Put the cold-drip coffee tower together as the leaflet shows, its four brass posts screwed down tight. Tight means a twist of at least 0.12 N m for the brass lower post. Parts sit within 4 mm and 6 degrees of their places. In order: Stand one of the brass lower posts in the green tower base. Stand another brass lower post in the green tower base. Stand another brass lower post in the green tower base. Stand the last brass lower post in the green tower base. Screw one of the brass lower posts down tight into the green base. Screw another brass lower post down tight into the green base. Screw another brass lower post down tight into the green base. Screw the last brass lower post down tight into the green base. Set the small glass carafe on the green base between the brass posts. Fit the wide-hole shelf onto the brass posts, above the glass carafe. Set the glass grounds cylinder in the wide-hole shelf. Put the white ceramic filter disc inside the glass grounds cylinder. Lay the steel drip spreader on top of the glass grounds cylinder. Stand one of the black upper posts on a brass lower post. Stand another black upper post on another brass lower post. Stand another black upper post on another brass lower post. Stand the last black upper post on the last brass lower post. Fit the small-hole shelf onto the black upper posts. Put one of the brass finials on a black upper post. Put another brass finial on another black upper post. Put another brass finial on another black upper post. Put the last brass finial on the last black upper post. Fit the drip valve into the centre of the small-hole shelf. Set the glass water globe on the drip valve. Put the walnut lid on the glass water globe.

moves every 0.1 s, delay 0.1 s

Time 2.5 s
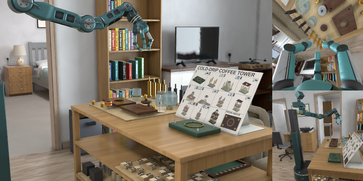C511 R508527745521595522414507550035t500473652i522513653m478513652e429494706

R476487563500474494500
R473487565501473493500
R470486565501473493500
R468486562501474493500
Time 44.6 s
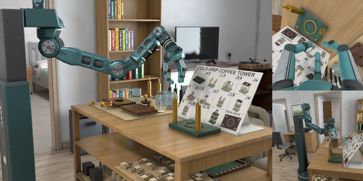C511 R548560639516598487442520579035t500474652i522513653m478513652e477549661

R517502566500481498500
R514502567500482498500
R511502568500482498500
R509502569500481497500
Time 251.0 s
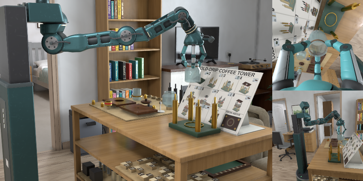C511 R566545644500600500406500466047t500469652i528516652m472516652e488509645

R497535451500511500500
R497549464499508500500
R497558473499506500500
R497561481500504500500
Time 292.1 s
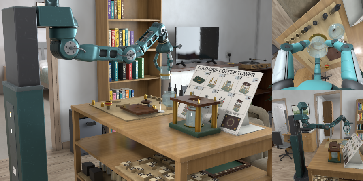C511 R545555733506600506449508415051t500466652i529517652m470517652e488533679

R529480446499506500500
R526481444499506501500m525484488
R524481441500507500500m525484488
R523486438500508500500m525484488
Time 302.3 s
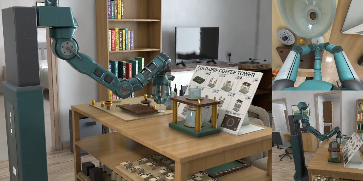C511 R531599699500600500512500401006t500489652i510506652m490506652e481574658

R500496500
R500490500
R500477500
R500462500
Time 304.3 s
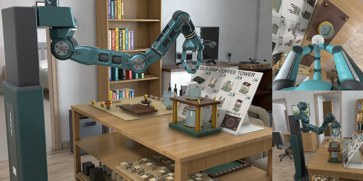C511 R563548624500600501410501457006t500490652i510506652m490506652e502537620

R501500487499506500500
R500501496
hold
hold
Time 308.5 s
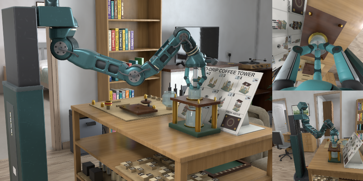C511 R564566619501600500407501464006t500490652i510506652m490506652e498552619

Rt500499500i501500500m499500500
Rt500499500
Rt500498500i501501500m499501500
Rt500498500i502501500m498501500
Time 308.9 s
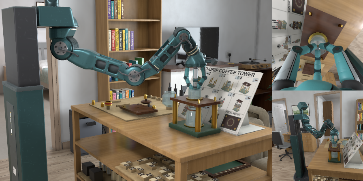C511 R564566619501600500407501464010t500488652i512507652m488507652e498552619

Rt500494500i505503500m495503500
Rt500493500i507504500m493504500
Ri508505500m492505500
Rt500495501i508505501m492505501
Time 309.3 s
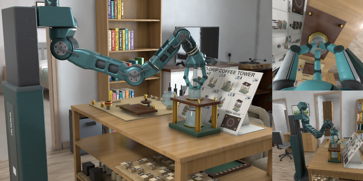C511 R564566619501600500407501464017t500483651i514508651m486508651e498552619

Rt500495501i508505502m492504502
Rt500494502m493504503
R500501501i508504503m492504503
R500496501t500497501i504503502m496502502
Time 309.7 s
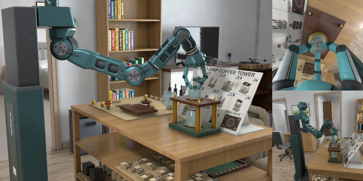C511 R564566619501600500407501464022t500482651i517510650m483510651e498552619

R500491503t500503499i497498499m503498499
R500484512500498500500t500509496i489494495m510494495
R499483526500496500500t500498501i500500501m500500501
R497492544500492500500
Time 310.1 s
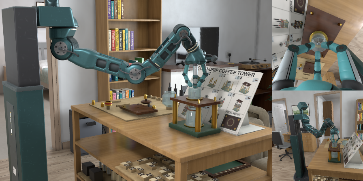C511 R564561622501600500407501463013t500486650i513508649m487507649e500548622

R494505557500490500500
R491515565500488500500
R488518568500488500500t500499500
R484519570500487500500
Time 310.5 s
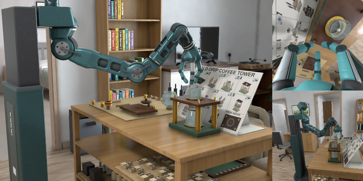C511 R562564646501600500414501449027t500478653i519511653m482511653e498553636

R480519571500487500500
R476519568500487500500
R473520565500487501500
R470520564500487501500
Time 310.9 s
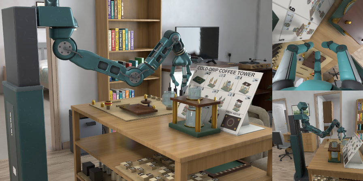C511 R553572674501600500425501434027t500478653i519511653m481511653e492560652

R466520564500487500500
R463520560501487500500
R462521556501487500500
R461524552500488500500
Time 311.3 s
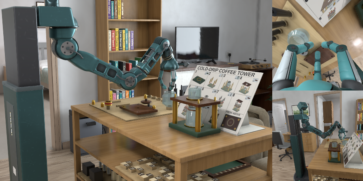C511 R539580700501600500438500421027t500478653i519511653m481511653e482567665

R460528549500488500500
R460533544500489501500
R463534537500490501500
R473528525501493500500
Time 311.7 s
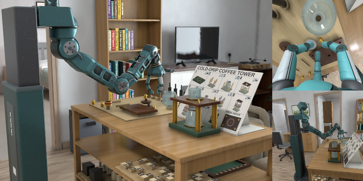C511 R522592720500600499452499412027t500478653i519511653m481511653e471575673

R485518513501496500500
R495509505
hold
R500500500
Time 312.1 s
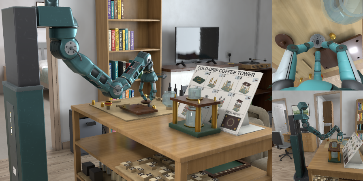C511 R517599725500600500457500410027t500478653i519511653m481511653e467577673

hold
hold
hold
R499508499
R498516499
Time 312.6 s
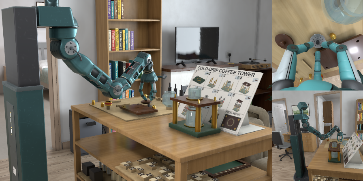C511 R517599725500600500457500410027t500478653i519511653m481511653e467578673

R498522499500499500500
R499521500t500503500i497498500m503498500
R500515500t500505500i495497500m505497500
R500508500t500505500
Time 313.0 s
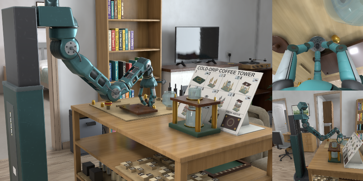C511 R516608725500600500457500410023t500480653i517510653m483510653e465582671

Rt500505500i495497500m505497500
R500501500t500505500i495497500m505497500
Rt500505500i495497500m505497500
Rt500505500i495497500m505497500
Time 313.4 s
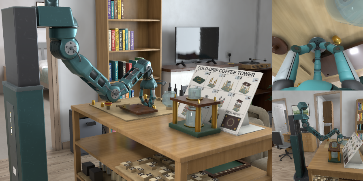C511 R516608725500600500457500410012t500485653i513507653m488507653e465582671

Rt500503498i496497497m504498497
Rt500509495i488493493m512493493
Rt500515491i481489487m519489487
Rt500516491i480488486m520488486
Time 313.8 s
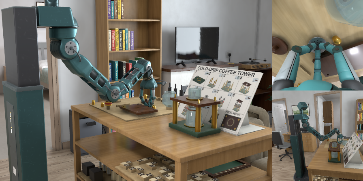C511 R516608725500600500457500410009t500487652i511506652m489506652e465582671

R500500500
R500494500
R500485500i481489487m519489487
R501471500
R501460499
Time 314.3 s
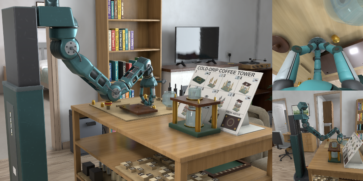C511 R516603725500600500457500410008t500487652i511506652m490506652e466580672

R508455493500502500500
R516456485500504500500
R530462470500507501500
R541468457500509501500
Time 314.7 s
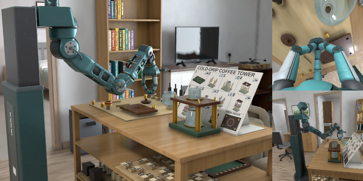C511 R523585719500600500453501412008t500488652i511506652m490506652e474571673

R546475449499510500500
R543478447499510500500
R539481445500511500500
R537481444500511500500
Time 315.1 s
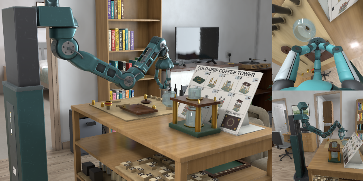C511 R540576697500600500440500420008t500488652i511506652m490506652e486563662

R534482442500510500500
R531482440500510500500
R528483438500510499500
R525482436499510499500
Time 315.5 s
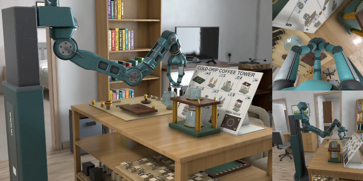C511 R554568672500600501429500430008t500488652i511506652m490506652e495556648

R522481432499511500500
R519480429500511500500
R516481429500511500500
R512482432500510500500
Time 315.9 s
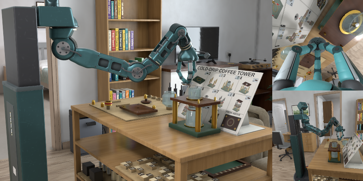C511 R562561643500600500419500442008t500488652i511506652m490506652e500548632

R508486438499509500500
R504490447499508499500
R502496463499506499500
R501500479
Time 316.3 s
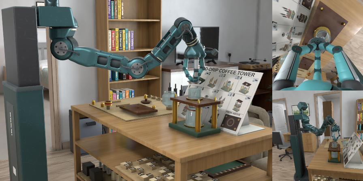C511 R564556621500600500413500451008t500488652i511506652m490506652e501544619

R500502492500501500500
hold
hold
R500499500
hold
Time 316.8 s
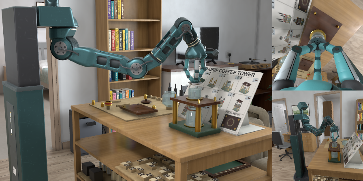C511 R564557619500600500412500452008t500488652i511506652m490506652e500544618

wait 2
R500505500
R500510500
R500511500
R500508500
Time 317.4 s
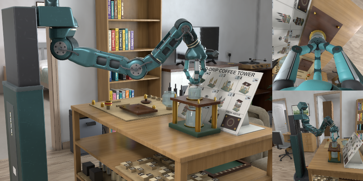C511 R564559619500600500412500452008t500488652i511506652m490506652e500546618

R500507500
R499506500
R499506500
R500505500
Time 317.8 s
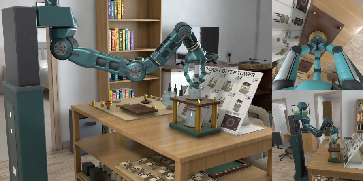C511 R564562619500600500412500452008t500488652i511506652m490506652e499548618

R500504500
hold
hold
hold
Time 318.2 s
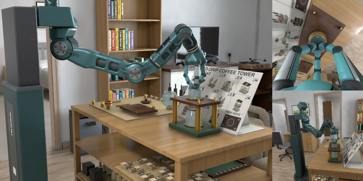C511 R564563619500600500412500452010t500486653i512507653m489506653e499549618

Rt500508496i490494494m510494494
Rt500500501i499500500m501500500
Rt500499500i501500500m499500500
Rt500498500i501501500m499501500
Rt500498499i501501499m499501499
Rt500498499i502501499m498501499
Rt500492500i507504500m492504500
Rt500491500
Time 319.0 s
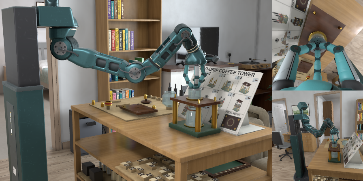C511 R564564619500600500412500452014t500484652i513508652m487507652e499549618

Rt500494501
Rt500497500i502501500m498501500
hold
Rt500501500i498499500m502499500
R500496501t500505498i493496497m507496497
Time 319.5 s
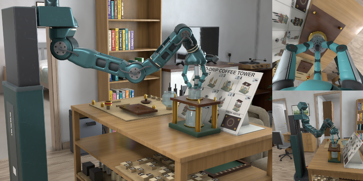C511 R564563619500600500412500452028t500477652i519511652m481511652e499549618

R500490501t500511496i487493494m513493494
R502481505t500500501i502501501m498501501
R505474513499499499500
R510473527498497497500t500491503i511507504m489507504
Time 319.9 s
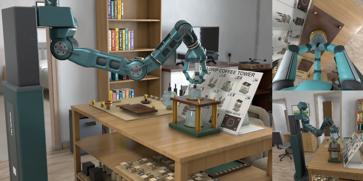C511 R565558620500600500412500452015t500482651i513507650m487507650e500546618

R515477542498495496500
R517482554498494495500
R517486561498493494500
R514488564498493493500
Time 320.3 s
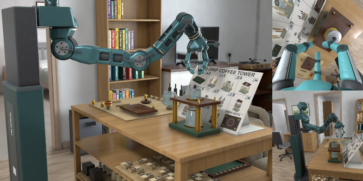C511 R572549641507600497417504445033t500475653i522512653m478512653e503535632

R512487566498494493500
R509487567498494493500
R506488569499493493500
R503489569500493492500
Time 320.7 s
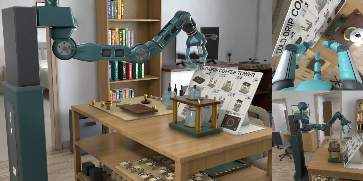C511 R576544669517598495423510437034t500475653i522513653m478513653e502528649

R500490569500493492500
R497493569501493493500
R494497569501493493500
R491507565501494493500
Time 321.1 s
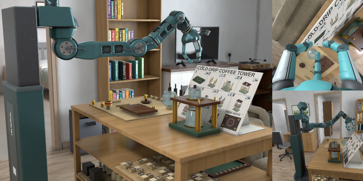C511 R576541694525597498430517431034t500475653i522513653m478513653e498524661

R490520558501495494500
R491536547502495496500
R493549533502496497500
R496554520501498498500
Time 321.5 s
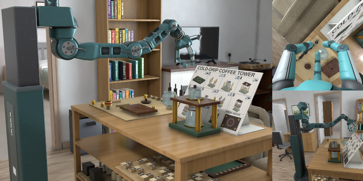C511 R572554718533594501437523426034t500475653i522513653m478513653e491532674

R498552510
R499541504
R499529500
R499515500
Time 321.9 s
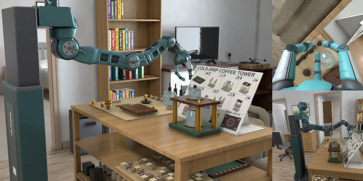C511 R571571721534594502438523425034t500475653i522513653m478513653e489544674

R500507499
hold
hold
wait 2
R499509499500500499500
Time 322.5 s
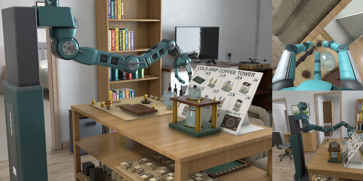C511 R572573721534594502438524425034t500475653i522513653m478513653e488545674

R498519499
R498528499
R500530500
R500531500
